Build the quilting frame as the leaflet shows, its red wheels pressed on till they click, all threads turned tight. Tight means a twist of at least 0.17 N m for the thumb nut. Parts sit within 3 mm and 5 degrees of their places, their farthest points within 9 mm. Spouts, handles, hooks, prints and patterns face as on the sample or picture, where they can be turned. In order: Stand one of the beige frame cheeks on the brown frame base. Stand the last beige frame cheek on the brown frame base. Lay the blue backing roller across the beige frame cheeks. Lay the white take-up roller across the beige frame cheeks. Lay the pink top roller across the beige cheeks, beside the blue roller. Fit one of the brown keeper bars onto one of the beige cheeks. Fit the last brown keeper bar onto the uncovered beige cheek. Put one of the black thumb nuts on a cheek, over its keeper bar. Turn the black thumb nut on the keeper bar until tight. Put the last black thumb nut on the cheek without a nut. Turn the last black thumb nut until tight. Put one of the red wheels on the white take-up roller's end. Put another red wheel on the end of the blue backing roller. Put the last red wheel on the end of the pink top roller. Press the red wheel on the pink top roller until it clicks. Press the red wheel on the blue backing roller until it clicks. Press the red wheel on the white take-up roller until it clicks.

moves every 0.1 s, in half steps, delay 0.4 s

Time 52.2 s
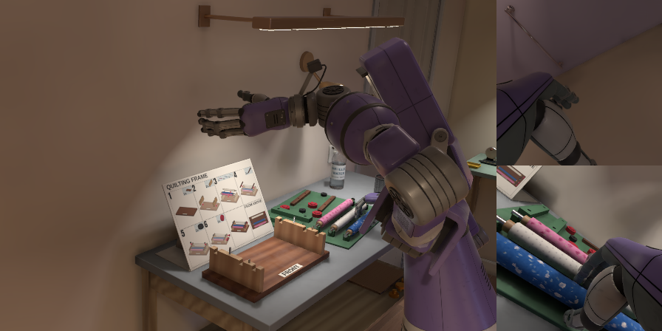C518 R616695710472594519421466551034t515522625i521571626m504571626r487573621e673669622 L491556520424500565562472573096t515512623i521394624m504394625r487393622e571567442

Rt501514496i499493497m500497498
Rt502518496i500492498m500496499r500498500
R500498500i500492498r501497499
R500488500498500500500
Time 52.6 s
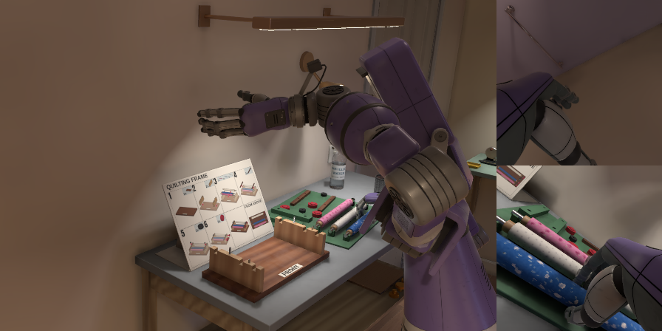C518 R616695710472594519421466551028t515524625i521566626m504567626r487567621e673669622 L491556520424501565562472573096t515512623i521394624m504394625r487393622e571568442

R500474500t501516496
R500458500
R500452500
R500466500
